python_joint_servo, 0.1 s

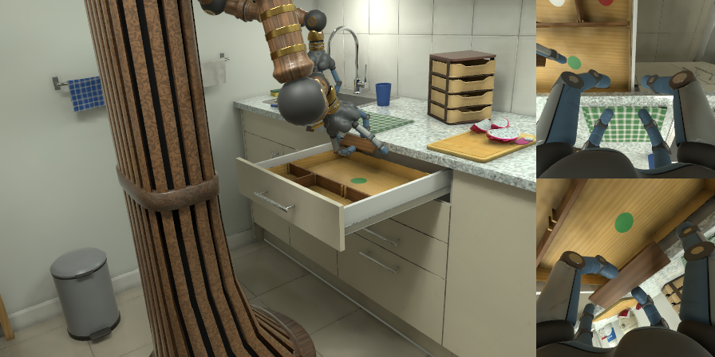R joints -88 -20 40 106 -17 -68 56, 551 -60 939, 60 -1 -80, 80 0 60, 40, tips 0 -31 163, 116 0 177, 0 29 163, -116 0 176. L joints 53 66 -109 103 62 -79 12, 606 228 1053, 0 0 -100, -70 71 0, 80, tips 0 50 179, 50 0 179, 0 -50 179, -50 0 178. Torso joints 655. Base. Camera -485 -1205 1413, 47 81 -35, 85 -53 -8
right.servo_j([-1.534, -0.354, 0.703, 1.855, -0.299, -1.180, 0.971])
right.gripper.move(0.040)
right.move_thumb(0.000, -0.031, 0.163)
right.move_index(0.116, 0.000, 0.177)
right.move_middle(0.000, 0.029, 0.163)
right.move_ring(-0.116, 0.000, 0.176)
left.servo_j([0.930, 1.155, -1.905, 1.800, 1.079, -1.371, 0.202])
left.gripper.move(0.080)
left.move_thumb(0.000, 0.050, 0.179)
left.move_index(0.050, 0.000, 0.179)
left.move_middle(0.000, -0.050, 0.179)
left.move_ring(-0.050, 0.000, 0.178)
torso.move(0.655)
base.move(0.000, 0.000, 0.000)

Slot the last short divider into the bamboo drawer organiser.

right.servo_j([-1.527, -0.389, 0.634, 1.873, -0.412, -1.137, 1.080])
right.gripper.move(0.025)
right.move_thumb(0.000, -0.027, 0.160)
right.move_index(0.116, 0.000, 0.176)
right.move_middle(0.000, 0.022, 0.159)
left.servo_j([0.880, 1.144, -1.889, 1.796, 1.073, -1.385, 0.243])
left.move_middle(0.000, -0.049, 0.179)
torso.move(0.654)
